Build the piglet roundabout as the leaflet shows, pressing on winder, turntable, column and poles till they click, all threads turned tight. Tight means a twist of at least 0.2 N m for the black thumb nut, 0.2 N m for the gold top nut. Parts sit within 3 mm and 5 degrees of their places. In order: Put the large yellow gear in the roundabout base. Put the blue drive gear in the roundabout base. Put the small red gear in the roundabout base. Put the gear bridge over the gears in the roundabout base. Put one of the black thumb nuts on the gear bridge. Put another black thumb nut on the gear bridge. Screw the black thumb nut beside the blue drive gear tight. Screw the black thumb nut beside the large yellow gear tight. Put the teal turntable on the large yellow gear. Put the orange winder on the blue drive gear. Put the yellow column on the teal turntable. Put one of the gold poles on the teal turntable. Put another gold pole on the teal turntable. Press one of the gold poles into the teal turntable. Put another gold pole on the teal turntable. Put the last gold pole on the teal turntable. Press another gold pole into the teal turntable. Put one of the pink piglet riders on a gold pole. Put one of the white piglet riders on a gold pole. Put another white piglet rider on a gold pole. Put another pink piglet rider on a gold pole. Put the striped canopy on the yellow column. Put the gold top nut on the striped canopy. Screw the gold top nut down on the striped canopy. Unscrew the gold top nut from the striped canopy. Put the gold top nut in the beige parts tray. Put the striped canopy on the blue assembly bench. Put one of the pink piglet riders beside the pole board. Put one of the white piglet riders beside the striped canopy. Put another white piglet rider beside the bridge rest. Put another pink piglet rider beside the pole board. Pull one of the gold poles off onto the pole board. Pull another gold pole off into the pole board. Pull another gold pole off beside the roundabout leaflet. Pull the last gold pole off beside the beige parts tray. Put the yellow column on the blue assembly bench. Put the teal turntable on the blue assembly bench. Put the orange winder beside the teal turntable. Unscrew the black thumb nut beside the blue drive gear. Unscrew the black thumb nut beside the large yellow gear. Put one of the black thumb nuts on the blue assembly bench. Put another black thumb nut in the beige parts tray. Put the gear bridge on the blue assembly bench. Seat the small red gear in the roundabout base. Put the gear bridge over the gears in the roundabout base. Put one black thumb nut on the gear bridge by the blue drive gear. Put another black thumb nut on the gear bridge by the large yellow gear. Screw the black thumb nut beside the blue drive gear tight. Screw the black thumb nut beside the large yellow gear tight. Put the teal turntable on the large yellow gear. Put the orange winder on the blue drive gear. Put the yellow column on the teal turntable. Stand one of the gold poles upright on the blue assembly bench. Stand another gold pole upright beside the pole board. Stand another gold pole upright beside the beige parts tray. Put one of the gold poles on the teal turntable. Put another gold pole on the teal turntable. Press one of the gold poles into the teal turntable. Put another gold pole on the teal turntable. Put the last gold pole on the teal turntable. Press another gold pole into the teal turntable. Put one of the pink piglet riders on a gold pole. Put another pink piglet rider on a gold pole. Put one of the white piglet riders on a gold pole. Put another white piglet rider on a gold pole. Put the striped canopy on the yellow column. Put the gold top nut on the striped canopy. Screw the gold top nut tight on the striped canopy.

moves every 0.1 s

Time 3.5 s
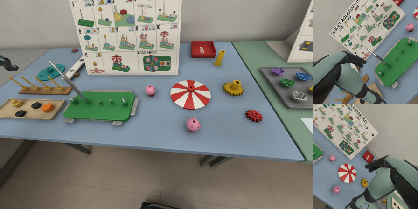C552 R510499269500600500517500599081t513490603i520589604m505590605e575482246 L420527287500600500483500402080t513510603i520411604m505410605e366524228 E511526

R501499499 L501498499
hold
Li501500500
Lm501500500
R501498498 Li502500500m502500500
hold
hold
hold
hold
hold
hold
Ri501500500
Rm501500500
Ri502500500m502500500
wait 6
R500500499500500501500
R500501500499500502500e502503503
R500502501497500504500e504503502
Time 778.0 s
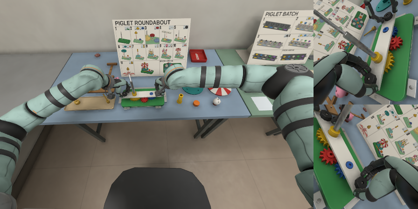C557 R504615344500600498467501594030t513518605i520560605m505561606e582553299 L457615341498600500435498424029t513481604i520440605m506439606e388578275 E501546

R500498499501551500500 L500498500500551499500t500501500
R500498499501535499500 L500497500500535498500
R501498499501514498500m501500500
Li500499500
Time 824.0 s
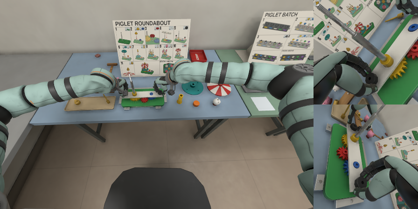C557 R504615344501600499427501568027t514520604i520559605m505559605e586552298 L457615342499600499477499403027t511481605i520441605m505441605e388561282 E501546

R500499500501552500500m500501500 L500499499499552499500t501502500
R500498500501553500500i500501500 L500498500500552498500i500499500
R500498499501551499500t499499500m500501500 L500498500501550498500i500499500m501499500
R500498498501533499500i500501500 L501497499501532498500i500499500
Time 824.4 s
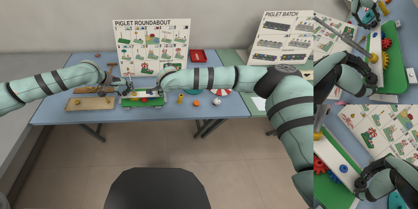C557 R504615344499600499497501600029t514518604i520560605m505560605e576554300 L457615342499600501415499447030t512482605i520440605m505440605e386558280 E501546

L501497499500512499500
hold
hold
R501498499
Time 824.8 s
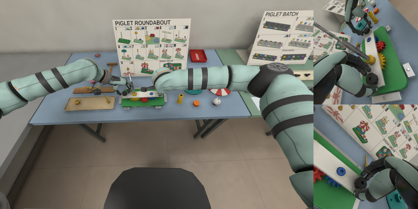C557 R504615344499600500507500600030t513518604i520561605m505561605e574554301 L457614342500600501410500456030t512482605i520440605m506439605e386559281 E501546

hold
L501500499
L501500499
hold
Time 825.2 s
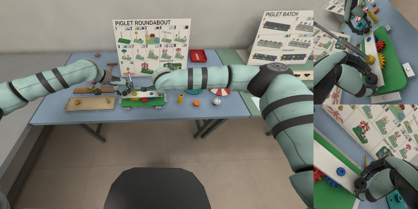C557 R504614344500600500507500600030t513518604i520561605m505561605e574554301 L457615342500600501410500456030t512482605i520440605m506439605e387559281 E501546

hold
Rt500502500i500497500m500497500 Lt500497500i500502500m500502500
Rt500505500i500495500m500495500 L501498498499500499500t500494500i500504500m500505500
Ri500495500m500495500 Lt500494500i500504500
R501499499500497500500t500504500i500496500m500496500 L501498499500496500500t500495500i500504500m500505500
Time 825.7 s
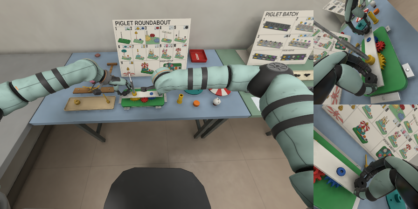C557 R504614344500600500507500600023t513521604i520557606m505557606e574554301 L457615342500600500410500456023t512479605i520443605m506443605e386559280 E501546

R501499499500479500500t500502499i500498499m500499499 L501499499500478501500t501496499i500501500m500501499
R501499498500459500500t500507499i500496499m500497499 L501499499500459501500t501491497i500502499m499503498
R502498498500449500500t501512497i499495499m500495498 L502499498500450501500t502487496i499504499m499505498
R502498498499446500500i499494499m500494498 L502498499501447500500i499505499m499506498
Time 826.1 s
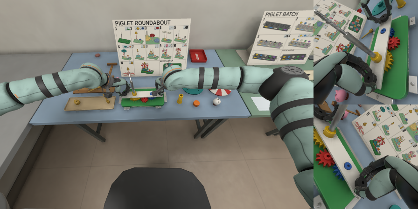C557 R504615344501600499456501590020t514524604i520556605m505557605e583554298 L457615342499600498444498417020t512476604i520444605m505443605e385557280 E501546

R501499499500447501500t500511497i499492498m500491497 L501497500502447499500t502488497i499506499m500507498
R501498500500450501500i499491498 L501497500501448500500m500507498
R501498500500450501500 L501497499500449501500
R501498500500448501500i499493498 L501498499500448501500
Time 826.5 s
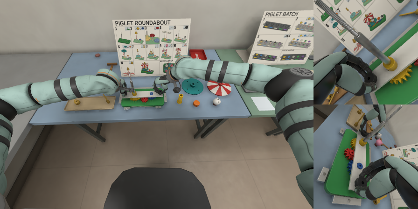C557 R504615344502600500405502533019t513524604i520555605m505556605e585556297 L457615342501600499520499402020t512477604i520444605m505443605e394561287 E501546

R500498499500462502500t500512497m500493498 L501497499501463501500
R500498498500484502500 L501497499501484502500
R500498498 L500497499
Li499504499
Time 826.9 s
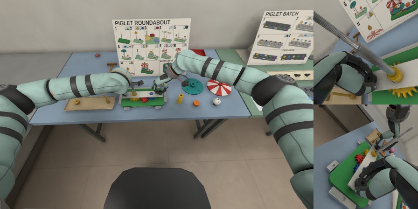C557 R504614344500600500400500499019t513523604i520554605m505555605e581561298 L457615342500600500552500414020t512477604i520445605m505444605e400562291 E501546

Lt502491498i499503499m500505498
hold
hold
L500496499i500503499
hold
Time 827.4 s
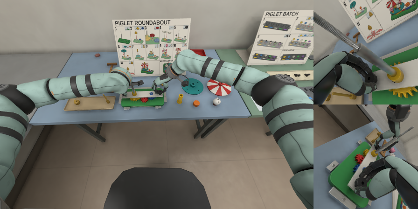C557 R504615344500600500400500499019t513523604i520554605m505555605e581560298 L457615342500600500551500414021t512477604i520444605m505444605e401562292 E501546

hold
R500498499500502500500t501512497i499495499m500494498 L501497499500503500500
R501498499500509500500t500505499i499498499m500497499 L501497499500509500500t501496499i500501499m500502499
R501499499500526499500t500499500i500501500m500501500 L500497499500526500500t500501500i500499500m500499500
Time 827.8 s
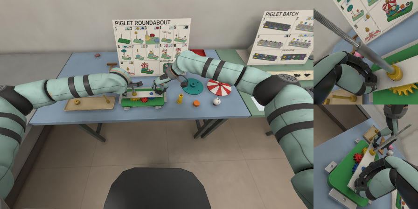C557 R504615344500600500401500511020t513523605i520555605m505555605e582560297 L457615342500600500541500409021t513478605i520444605m505443605e399562291 E501546

R501499499500543499500 L500497499500543500500i500499500
R501499498500549500500t499498500i500501500m500502500 L500497498500549500500t499501500i500498500m500498500
R500499498500548500500t500498500i500502500m500502500 L500499498500549499500t499502500i500498500m500497500
R500498499500549500500t500496500i500503500m500504500 L500500499499550499500t500503500i500497500m500496500
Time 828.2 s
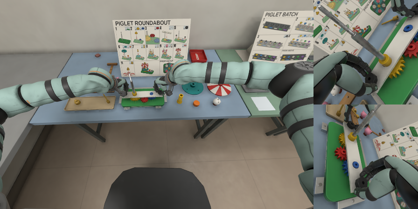C557 R504615344501600499433502574025t513521605i521558605m505559606e586550298 L457615342499600499470499405026t512480605i520442605m505441605e388560282 E501546

R501498500501552501500i500503500 L500499499499552499500t500504500
R500498500501553500500 L500498499500553499500t500502500m500499500
R500498499501551500500 L500498500500551499500i500499500
R500498499501535499500i499501500 L500498500500534498500
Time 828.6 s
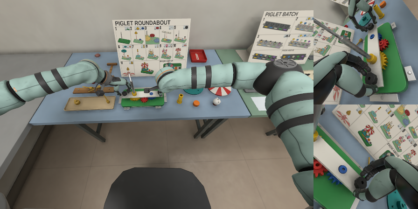C557 R504615344499600500501500600030t513518604i521560605m505561606e576551301 L457614342499600500413499451030t512482605i520440605m505439605e386557280 E501546

R501498499501514499500m501500500 L501497499500514498500
R501498498500503499500
hold
L502499499
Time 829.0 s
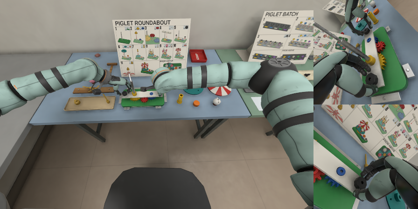C557 R504614344500600500508500600031t513518604i520561605m506561606e573551302 L457614342500600500410500457030t512482605i520440605m505439605e386558281 E501546

Rt500502500i500498500m500497500 Lt500497500m500501500
Rt500505500i500494500m500494500 Lt500494500i500504500m500505500
R501498500 L501499499
Rt500505500i500495500m500495500 Lt500495500m500505500
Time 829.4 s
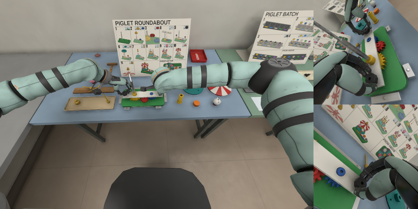C557 R504614344500600500507500600023t513521605i520556606m506557606e573551301 L457615342500600500410500456023t512479605i520443605m505443605e387558281 E501546

R501499499500499500500t500502500i500499500m500498499 L501499499500498500500t500500499i500504500m500503500
R501499499500486500500t500507498i500497499m500496498 L501499499500482500500t501495499i499500500m500501500
R501499499500469500500t501512497i499495498m499494497 L501500499500462501500t501490497i499502499m500503498
R501498498500461501500t501513496i499494498 L502499498500451501500t502485496i499504499m500505498
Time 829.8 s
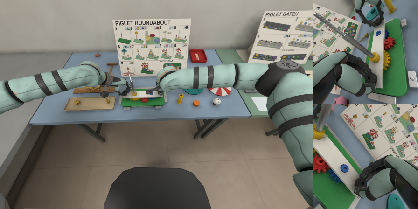C557 R504615344501600500477501597020t514523604i520555605m505556605e578551300 L457615342499600499433498426021t511477604i519443605m505444605e386556280 E501546

R502498499500459501500t500513496i499493498m500492497e523498493 L502498498500449500500
R502499499500457501500 L502497499501447499500i500505499m500506498
R501498499500456501500t497512497m500493498 L502498500502446500500
R501498499500457501500t494511497m500494498 L502498500501446501500
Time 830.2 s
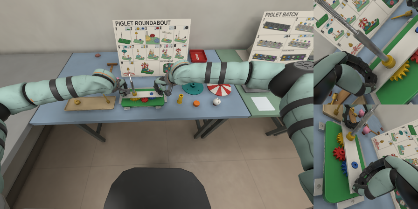C557 R504615344501600500423501564017t520525604i520554605m504555605e585550298 L457615342501600499507499400020t511477604i520444605m506444605e390559284 E501546

R501498500500457501500t491510497 L502497500501446501500
R503498501500456500500 L502497500501460501500
R502498501500456501500t489510497m501493498 L503497500501482502500
R501498500500467502500
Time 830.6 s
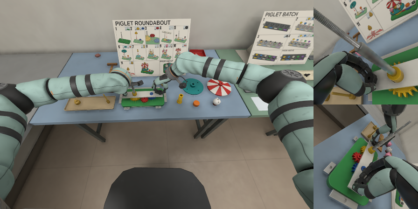C557 R504615344501600500400501506016t521525604i520553605m505554605e582557298 L457615342501600501552500414020t510477604i520444605m506444605e400561292 E501546

R500498499500485502500 Lt505487497m499506498
R501498501
R501498501500499500500t487510497i500497499m500494498
hold
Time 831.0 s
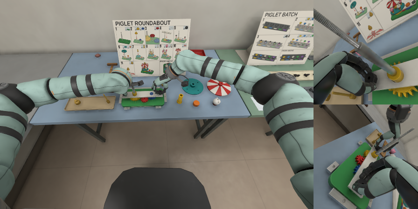C557 R504615344500600500400500498015t521526604i520553605m506554605e581559299 L457615343500600501552501414020t512476604i520444605m505444605e401561293 E501546

Rt490509497m500495498 Lt504488497
R502498502500502500500t494504499i500499500m500497499 L501498500500502500500t502494499i500502499m500503499
R502498502500505500500t500499500i499500500m500500499 L501498500499505500500t500501500i500499500m500499500
R501499502500518499500i500501500m500501500 L501498500499518500500
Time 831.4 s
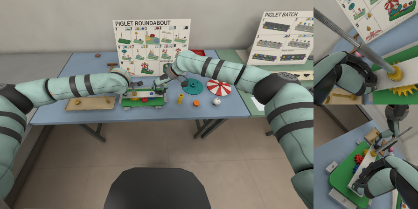C557 R504615344500600500400500506017t522525604i520554605m506555605e581559298 L457615343500600500545500411022t511478604i520443605m505443605e400561292 E501546

R502499501500538498500t499498500i500501500m500501500 L501498500499537500500t500501500i500498500m500498500
R502498500500547499500t498498500i500502500m500502500 L500498499500547500500t500502500i500497500m500498500
R501498498500546501500t498497500i499502500m500503500 L499498499501547500500t500502500i500497500m500497500
R500499497500545501500t495495501i499504500m500505500e498498501 L500499499500546500500t500503500i500499500
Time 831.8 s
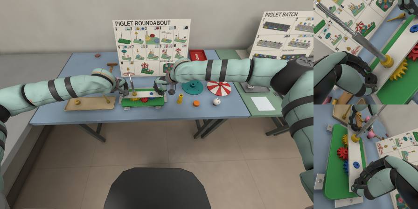C557 R504615344501600499425501566023t521522604i520557605m506558605e585548298 L457615342499600499480499402027t512480605i520440605m505441605e390560284 E501546

R500498498500548500500t494496501i499505500m500504500 L500499499499549499500
R500498500501551500500t494497500i500503500 L500498499499552499500
R500498500501551500500t495498500 L499497500500551499500t501501500i500499500
R500498499501546500500 L500497500501545498500
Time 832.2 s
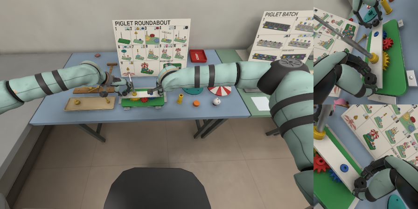C557 R504615344499600499491501600031t514518605i520561605m506561605e578550300 L457615342499600499418499442029t512482604i520440605m505440605e385556280 E501546

R500498498501527499500 L501497500501527498500m501499500
R500498498501509499500 L501498500500510499500
L502498499
R502498498500500499500
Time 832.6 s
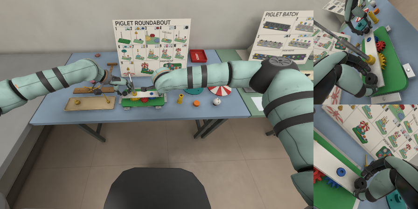C557 R504614344500600500507500600031t513517605i520561605m506561605e573550301 L457615342500600500410500456030t512482604i520439605m506439605e387558281 E501546

hold
R500499499
hold
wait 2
L501499499
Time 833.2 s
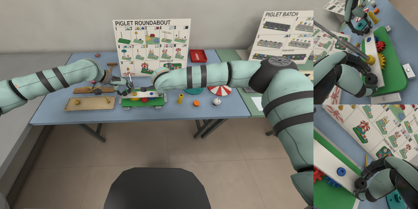C557 R504615344500600500507500600031t513517605i520561605m506561605e572550302 L457615342500600500410500456030t512482604i520439605m506439605e387558281 E501546

hold
hold
Rt500501500m500499500 L501498498t500499500m500501500
R501498499t500506500i500496500m500495500 L501497498t500495500i500504500m500505500
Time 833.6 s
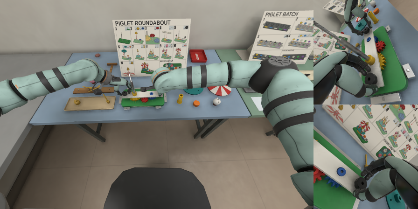C557 R504615344500600500507500600031t513518605i520561605m506561605e572550302 L457615342500600500410500456030t513482604i520439605m506439605e387558281 E501546

L500496498
R501498499500500501500t499506500i500496500m500495500 Lt500495500m500505500
R501498499500497501500t500501500i501500500m500499500 L501498499501496500500t500501500i500504500m500504500
R501499499500479500500t500506499i500499500m499497499 L501499500500479501500t500497499i499500500m500502499
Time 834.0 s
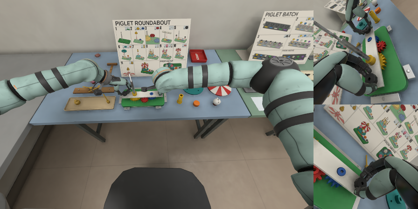C557 R504614344500600500500500600023t513522605i520557605m506557606e573550301 L457615342500600500413500450023t512479605i520444605m506443606e386557281 E501546

R501499499500460500500t501511497i500496499m499495498 L500499499500460501500t501491498i499502500m499504499
R502498499500451500500t501514496i499494499m499494498 L501499498500452501500t501486497i499504499m499506498
R502498499500449500500t499512496m500494498 L502498498501449500500i499506499m499506498
R502499499499450501500t498513496i499494498m500492497 L502498499501449500500t502488497i499508498m500508497
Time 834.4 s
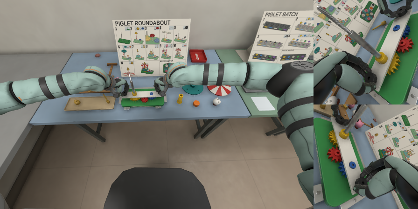C557 R504615344502600499434502575018t518525604i520556605m504556605e584550298 L457615342500600499469499405020t511476604i520443605m505444605e386556281 E501546

R502498500500452501500t495511496 L502498500501451500500t503488497
R501497501500451501500t492510497m501493498e498523498 L501498500501451501500
R502497502500449501500t490510497i500495499m501493498 L501498499501449501500
R501498500500456503500 L502497499501457501500e531500523
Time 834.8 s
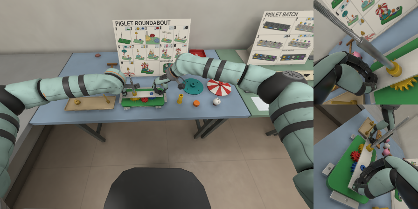C557 R504615344501600500401501511017t521526604i520555605m505555605e583557298 L457615342501600500542500409020t512477604i520444605m505445605e397560290 E501546

R500498499500476503500t488511497 L502497499500478501500
hold
hold
hold
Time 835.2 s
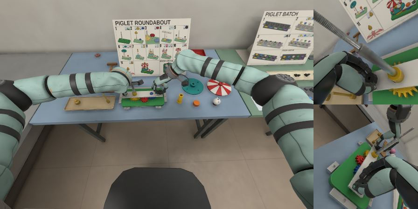C557 R504614344500600500400500498015t521526604i520553605m505555605e581560298 L457615342500600500552500414020t511477604i520444605m505445605e401559293 E501546

R501498501500503500500t493506499i500499500m500497499 L501498499500503501500t502493498i500504499m500504499
R501498502500509499500t499501500i499500500m500499500 L501498499500509501500t500499500i500501500m500501500
R501498502500526499500t500499500i500501500m500501500 L501498499499526500500t500501500i500499500m500499500
R502499501500543499500t500499500i500502500m500501500 L501498499499543500500t500501500i500498500m500498500
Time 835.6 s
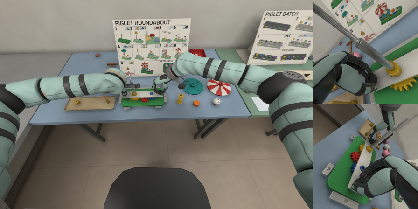C557 R504614344501600499404501527019t522524604i520555605m506557606e583558298 L457615342500600499526499403022t512478605i520443605m505443606e397559290 E501546

R501499499500549500500t499498500i500502500m500502500 L501498499500549500500t500502500i500498500m500498500
R500499498500548500500t499498500i500502500m500502500e501490500 L500499499500549499500t500503500i500497500m500498500
R500498498500549500500t496495500i500504500m500504500 L500499499500550499500t499504500m500497500
R500498499501551500500t494495500i500505500e485508504 L500499499500552499500
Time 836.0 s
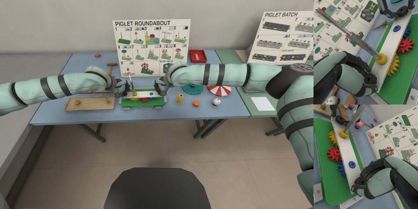C557 R504615344501600498448502586026t520521605i520559605m506560606e585552298 L457615342499600499452499412029t511481605i520440605m505440606e387557282 E501546

R500498499502552500500t494496500i500503500 L499499499500552499500t500502500
R500498499501551500500t495498500i500501500 L499498500500550499500t501501500
R500498499501535499500 L500497500500534498500m500500499
R500498499501514499500t498499500 L501497500500514498500t501500500
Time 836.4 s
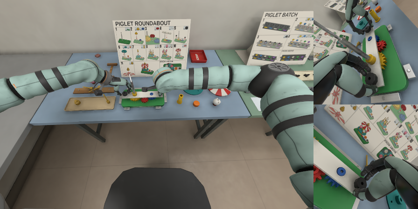C557 R504615344499600500506500600031t514518605i520561605m506561606e575553301 L457615342500600500411500455030t512483605i520440605m505439605e387555281 E501546

hold
L502498498
hold
hold
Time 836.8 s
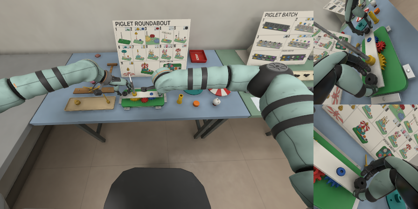C557 R504615344499600500507500600031t513518605i520561605m506561606e573554301 L457615342500600500410500455030t512482605i520440605m505439605e386556282 E501546

R501499499500500499500t499504500i500497500m500495500 Lt501495500i500504500m500503500
Rt499505500i500496500m500494500 L500498499t501494500i500505500m500504500
Rt500505500i500496500m500494500 Li500505500m500504500
R501498498500498500500t500504500i500496500 L501498499500497501500t500496500i500504500m500504500
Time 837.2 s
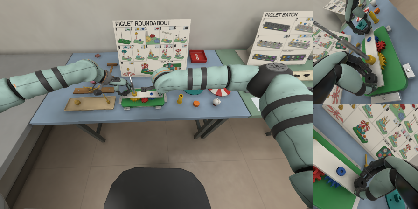C557 R504615344500600500506500600023t513521605i520558605m506557606e573553301 L457615342500600500411500455022t513478605i520444606m505443605e386556281 E501546

R500498498500483500500t500502499i499500500m500498499 L501499499499480501500t500496499i500502500m500501500
R500499499500468500500t500506499i499499500m500496498 L500499499499461501500t501491498i499503499m500502499
R501498499500461500500t501508498i499498499m500495498 L501499498500452500500t502487496i499506498m500504498
R501498499500459501500t500509498i500497499m500494498 L501499499501449500500i499507498
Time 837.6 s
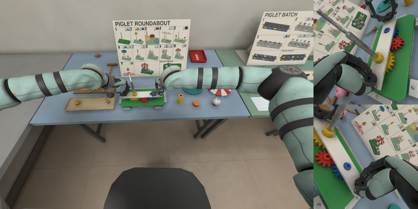C557 R504615344502600500459501591021t515523604i519557605m505556606e581554299 L457615342499600498450498413020t512476604i520444605m505444605e385553281 E501546

R501499499500457501500t499509497i500496499m500493497 L501498500501447500500t502487496i499509498m500506498
R502499499500457501500t497510497i500495499m500492497 L501498500501446500500
R501498500500469501500t495511497 L501498500501446500500
R500497499500487501500t493509497m500493498 L501498499501447501500i498507498e536503528
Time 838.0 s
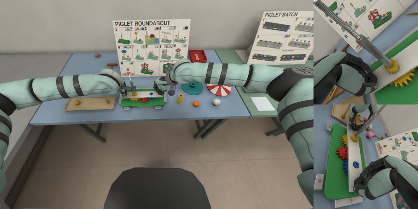C557 R504615344501600500420500560019t518524604i520556605m505555605e586553297 L457615342502600499529499404019t511477604i520445605m505445604e393557288 E501546

Rt493510497m500495498e499498501 L501497499501463502500
Rt493511497m500494498 L501497499500485502500t504486496i499506498
Rt493511497
Rt492511497 L500498499500499500500
